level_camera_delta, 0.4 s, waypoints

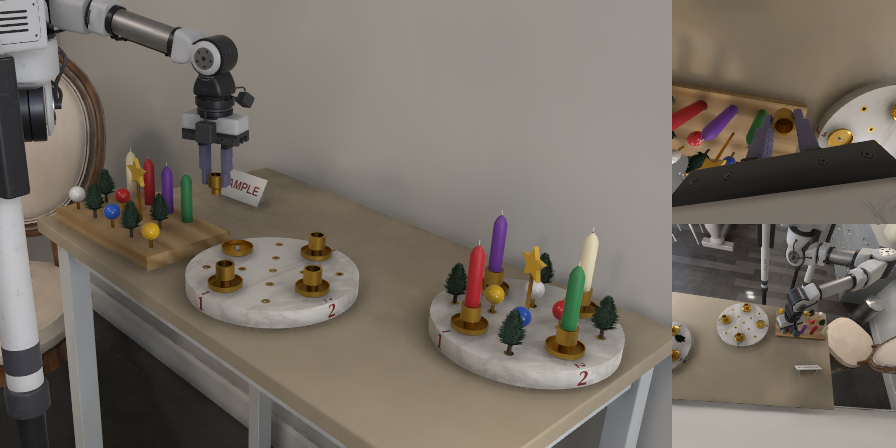R -198 463 1366, 1 100 0, 94 -1 -35, 28. Base. Camera 575, 2 37 93, 100 -5 0

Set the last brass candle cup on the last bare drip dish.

R546484387499461500472 B500500500
